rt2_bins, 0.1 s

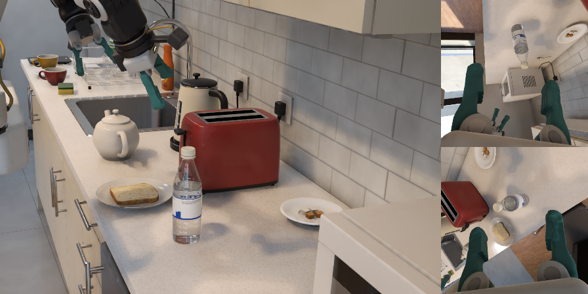R 386 -200 388, 52 19 -83, -41 -80 -44, 72. L 354 211 353, 26 -55 -79, 95 2 30, 72. Camera 79 -1200 627, 37 87 -32, 92 -38 4

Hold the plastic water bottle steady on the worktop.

0 130 130 114 147 145 99 0 136 122 127 136 130 120 0
